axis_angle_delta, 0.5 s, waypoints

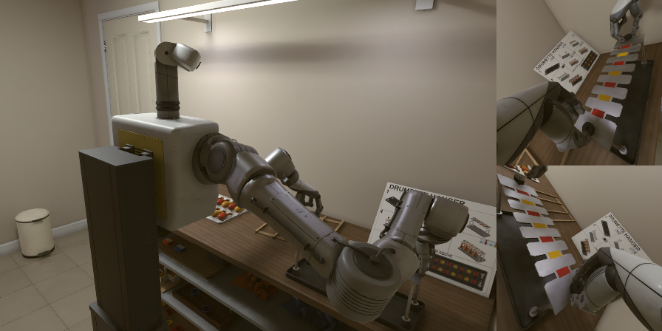R 446 -610 177, 5 -8 -100, 87 50 0, 20, tips 15 31 134, 26 68 135, 6 67 135, -11 47 60. L 443 -241 212, 0 0 -100, -81 59 0, 35, tips 14 -25 134, 26 -76 136, 7 -77 135, -11 -44 71. Base. Camera -482 -765 691, 73 63 -27, 66 -75 2

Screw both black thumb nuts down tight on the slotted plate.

right position: 0.0 0.0 0.0; rotation: 0.36 -0.92 -0.15 0.1; gripper: 0.6; thumb: -0.3 1.1 -0.3; index: -0.1 -0.5 -0.2; middle: 0.1 -0.4 -0.2; ring: 0.0 0.0 0.0
left position: 0.1 0.2 -0.8; rotation: 0.13 0.42 -0.90 0.3; gripper: 3.5; thumb: 0.0 0.0 0.0; index: 0.0 0.1 0.0; ring: 0.0 0.1 -0.1
base: 0.0 0.0 0.0
